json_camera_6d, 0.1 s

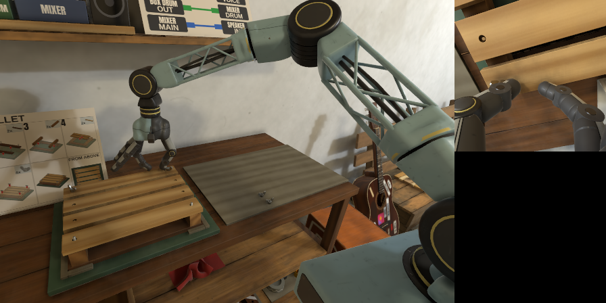R -247 44 840, -6 89 45, -98 4 -20, 23, tips 0 -26 176, 30 122 159, 0 21 178, -30 125 157. Base. Camera 546, 6 -89 -45
{"arm": {"position": [-0.247, 0.044, 0.840], "rotation": [0.194, 0.455, -0.869, -0.979, 0.039, -0.198], "gripper": 0.023, "thumb": [0.000, -0.026, 0.176], "index": [0.030, 0.122, 0.159], "middle": [0.000, 0.021, 0.178], "ring": [-0.030, 0.125, 0.157]}, "base": [0.000, 0.000, 0.000]}

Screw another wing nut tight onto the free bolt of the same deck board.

{"arm": {"position": [-0.242, 0.027, 0.846], "rotation": [0.187, 0.461, -0.868, -0.980, 0.030, -0.196], "gripper": 0.020, "thumb": [0.000, -0.024, 0.175], "index": [0.030, 0.123, 0.158], "middle": [0.000, 0.019, 0.177], "ring": [-0.030, 0.123, 0.159]}, "base": [0.000, 0.000, 0.000]}
